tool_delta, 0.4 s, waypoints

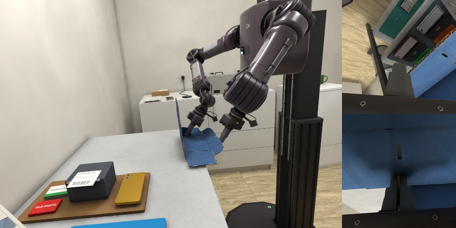R 46 389 1029, -58 81 -4, 6 -1 -100, 2. L 198 379 889, -50 86 10, -74 -37 -56, 0. Base. Camera 1227, -3 26 97, 100 10 0

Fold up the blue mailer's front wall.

R507499509500501498498 L472539502499500500500 B500500500
